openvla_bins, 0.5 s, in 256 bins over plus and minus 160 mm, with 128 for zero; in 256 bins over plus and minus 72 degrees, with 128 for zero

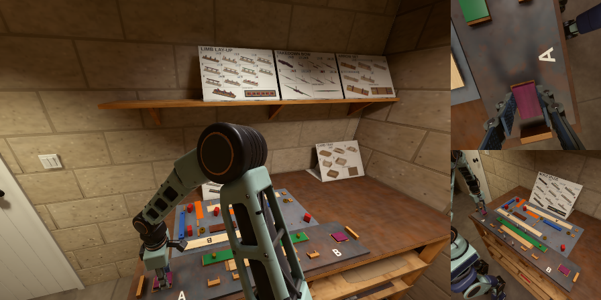R -216 455 542, 0 92 39, 23 38 -90, 37. Base. Camera 691, 0 -92 -39

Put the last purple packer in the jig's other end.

122 134 133 120 131 121 47 128 128 128
